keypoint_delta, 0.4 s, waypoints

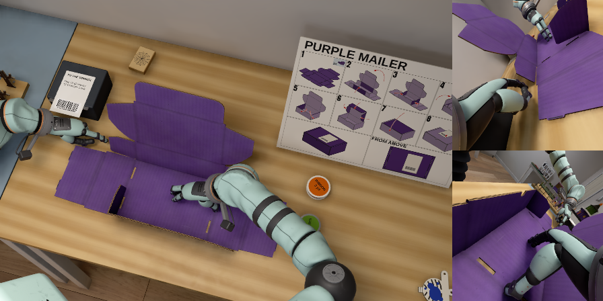R -86 1334 438, -2 100 1, -96 -3 29, 81, tips 13 -10 102, 18 89 104, 4 90 105. L -363 1336 599, 16 99 2, -97 16 -19, 0, tips 28 -65 80, 24 -92 102, 4 -34 54. Base. Camera 1346, -1 92 39, 100 1 0

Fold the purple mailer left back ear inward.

R499510501495498500512501496t500504501i500500500m498495503 L525490494496500490497501488t500500500i501500501m500500501 B500500500
